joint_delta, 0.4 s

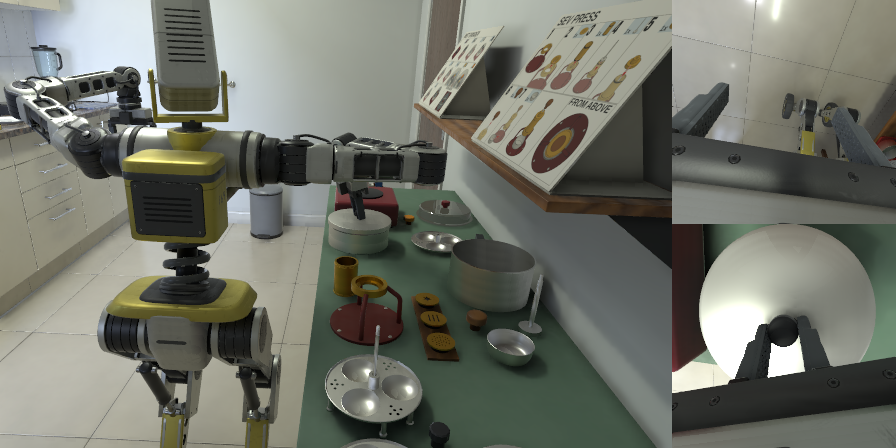R joints 82 85 -84 130 -105 95 -66, 334 -377 95, 9 -24 -97, -94 -35 0, 29. L joints 123 58 -109 91 -73 98 -148, 452 330 235, 0 0 -100, 0 -100 0, 110. Torso joints 333. Base. Camera -917 -337 534, 93 2 -36, 4 -100 4

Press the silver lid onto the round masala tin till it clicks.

R486498492499484485506472 B500500500
